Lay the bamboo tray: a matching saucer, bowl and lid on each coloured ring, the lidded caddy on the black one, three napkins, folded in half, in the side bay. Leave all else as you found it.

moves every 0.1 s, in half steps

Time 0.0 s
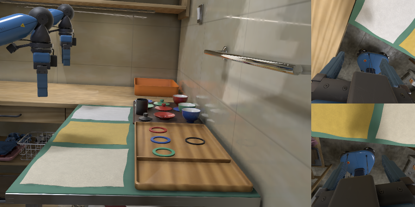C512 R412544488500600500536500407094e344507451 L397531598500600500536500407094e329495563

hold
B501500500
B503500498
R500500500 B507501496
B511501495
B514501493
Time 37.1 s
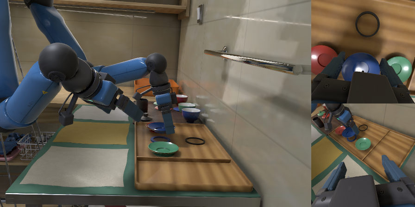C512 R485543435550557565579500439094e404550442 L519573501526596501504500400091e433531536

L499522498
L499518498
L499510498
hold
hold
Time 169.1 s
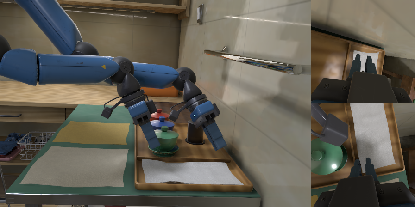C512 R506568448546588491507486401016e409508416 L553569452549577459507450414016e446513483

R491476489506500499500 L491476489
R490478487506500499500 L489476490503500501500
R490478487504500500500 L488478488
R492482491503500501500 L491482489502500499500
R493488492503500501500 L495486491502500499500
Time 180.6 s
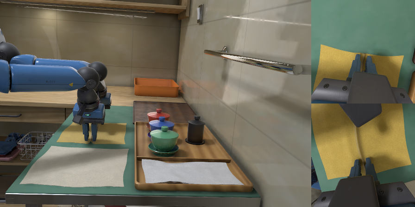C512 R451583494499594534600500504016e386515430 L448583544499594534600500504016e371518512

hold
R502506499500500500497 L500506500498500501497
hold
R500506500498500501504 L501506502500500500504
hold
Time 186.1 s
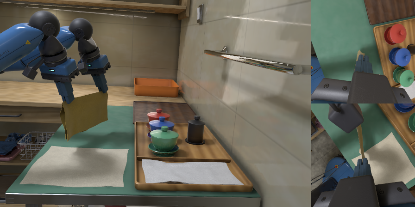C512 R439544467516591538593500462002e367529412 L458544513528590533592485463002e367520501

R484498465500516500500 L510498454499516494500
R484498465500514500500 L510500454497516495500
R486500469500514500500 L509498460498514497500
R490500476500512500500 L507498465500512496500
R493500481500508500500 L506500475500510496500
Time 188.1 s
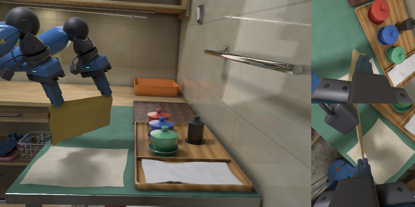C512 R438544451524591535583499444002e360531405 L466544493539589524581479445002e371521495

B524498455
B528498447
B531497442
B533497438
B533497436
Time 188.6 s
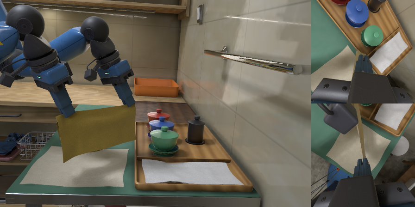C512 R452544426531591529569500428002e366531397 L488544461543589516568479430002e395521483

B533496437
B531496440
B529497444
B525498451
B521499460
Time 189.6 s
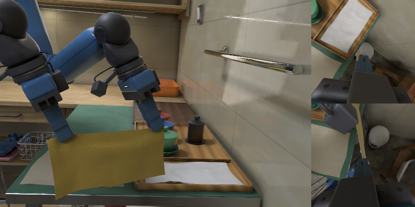C512 R462544387537591519546500411002e371531384 L506544411546589503545480413002e423521458

hold
L502500499
hold
hold
hold
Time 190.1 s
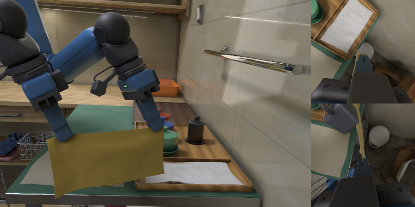C512 R462544387537591519546500411002e371531384 L506544411546589503545480413002e423521458

hold
hold
hold
R500500500
L500500500
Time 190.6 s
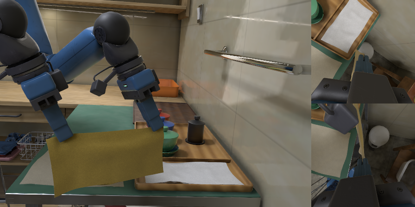C512 R462544387537591519546500411002e371531384 L506544411546589503545479413002e423521458

R501500502 L503500501
R507498503500502500500 L510500501499502498500
R515498505500504500500 L519498500497504499500
R524500509500506500500 L528498500496506498500
R530500512500508500500 L538500501495508496500
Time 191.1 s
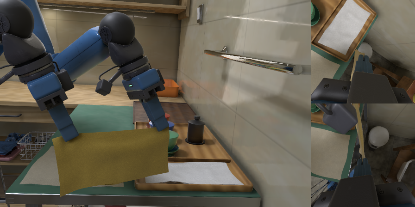C512 R465544389538591518544500410002e374531384 L510544411546589500543478413002e425520458

R537500515500510500500 L545502501495510496500
R542500517500510500500 L549500501495510496500
R545500517499512498500 L554498501492510495500
R545500517501512497500 L554500501492512495500
R546500519502512499500 L554500501492512495500
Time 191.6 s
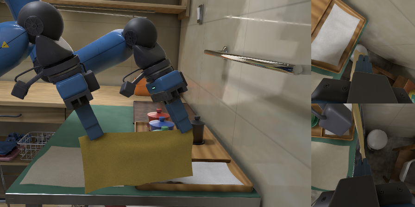C512 R477545393540590514534500406002e382528386 L524544411549587491533471410002e432517459

R547500521500512500500 L555500502492512495500
R547500521499512498500 L555502502492512495500
R547500521499512498500 L553502503492512495500
R547502523500512500500 L553500503491512496500
R547502523500512500500 L553502503491512496500
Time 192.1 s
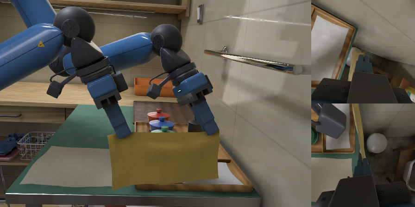C512 R490545399542590510523500403002e392524389 L539545411550584478522464409002e440512460

R547504523502512499500 L553502503491510496500
R545504524502512499500 L550504505492510495500
R542504524499512498500 L546506507492512495500
R539506523499510498500 L544506507492510498500
R534506522500508500500 L536504506492508498500
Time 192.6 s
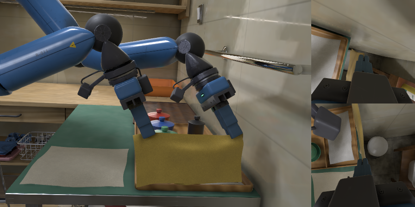C512 R503547405544590505512500401002e402518393 L553547412549581467512456411002e450505462

R526506520500508500500 L527504507493508497500
R517504513500506500500 L518504508
R509502511500504500500 L512502504497502499500
R503500505
hold
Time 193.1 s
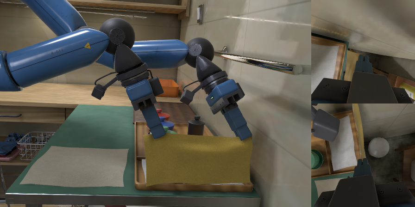C512 R508548409544590503508499400002e406515395 L557548414548579462508453412002e454501464

hold
hold
hold
hold
R498500501
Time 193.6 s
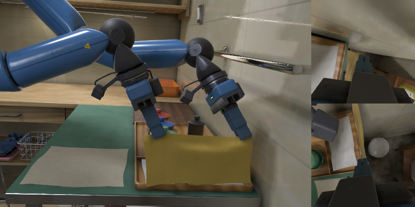C512 R508548409544590503508500400002e406515395 L557548414549579462508453412002e454501464

hold
hold
hold
hold
R498506501 L501506502
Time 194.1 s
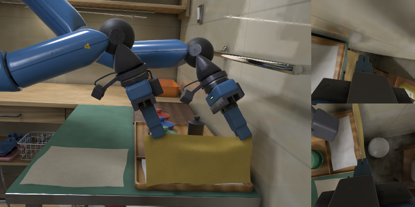C512 R508548409544590503508500400002e406515395 L557548414549579462508453412002e454501464

R499514503 L501516502
R499520505501500497500 L501520506
R499522510 L499520510
R497520514499500498500 L498520513500502500500
R496516516 L499518517
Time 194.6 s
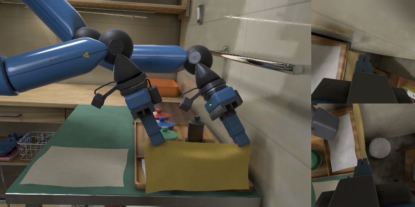C512 R507553411545589503508499400002e404517395 L557553416548579462507453412002e454501465

R498514520497500499500 L498514520499500498500
R497512523 L499512522
R497508523 L500510523
R497508523497500499500 L500508523
R495508524 L497508523
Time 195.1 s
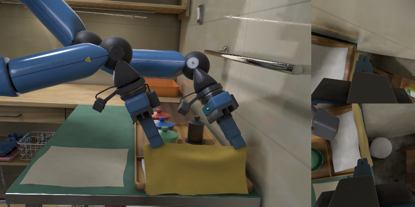C512 R507557417545589501508497400002e403517398 L557557422548578461507452412002e452504468

R495506524497500499500 L497506523
R497506523 L500506523497500499500
R498508524497500499500 L500508523
R497510523 L499512522
R497510523497502499500 L499512522
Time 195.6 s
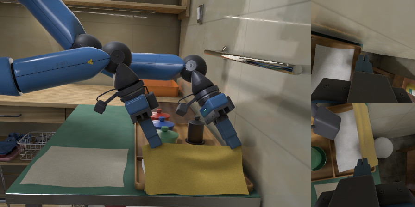C512 R506559423546589499508495400002e403516401 L556559428548578460507451413002e451507471

R496512521496500500500 L499512522
R496512521 L498512520499500498500
R496512521498500501500 L500512519
R496514521497500499500 L500514519497500499500
R498514520496500500500 L498516520
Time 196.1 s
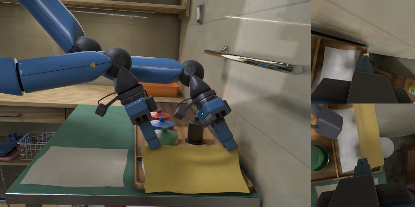C512 R506563429546589497508492401002e404515404 L556563434549577459507450413002e450508474

R497516518 L498516520
R497516518497500499500 L500514519
R497514518497502499500 L500516519
R497514518496502500500 L500516519497500499500
R498516520 L500514519
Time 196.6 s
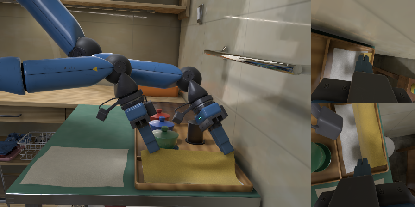C512 R506567434546588493507489401002e405513408 L556568439549577459507449414002e450509477

R496516521497500499500 L499516517
R497516518497500499500 L500516519
R497516518 L500514519499500498500
R497514518497500502500 L499514517
R497514518496500500500 L499516517497500499500
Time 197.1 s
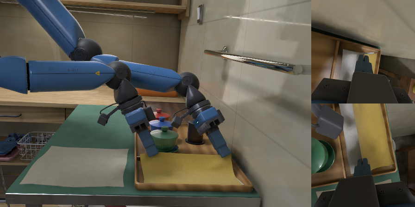C512 R505572440546588491507486401002e406511411 L555572444549576458506449414002e449509479

R495516519 L500516519
R496516521497500499500 L500516519
R497516518 L500514519
R498512515498500501500 L500512516499500498500
R498510513498500501500 L500510512
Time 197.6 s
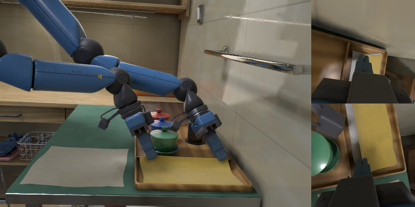C512 R505576445547588489508483402002e408508415 L555577449549576457506447415002e450509482

R497506507 L501504506
hold
hold
hold
R499500503497500499500 L501500502
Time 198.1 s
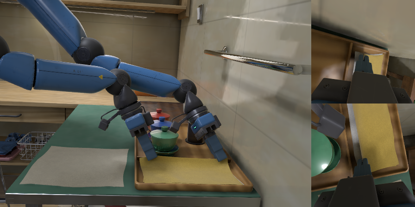C512 R505577446547588489508483402002e409507416 L555577450549576456506447415002e450509482

R499502505496500500500 L500502504
R498502508496500500500 L501502506
R497502507496500500500 L501500506
R498502504 L500498504
hold
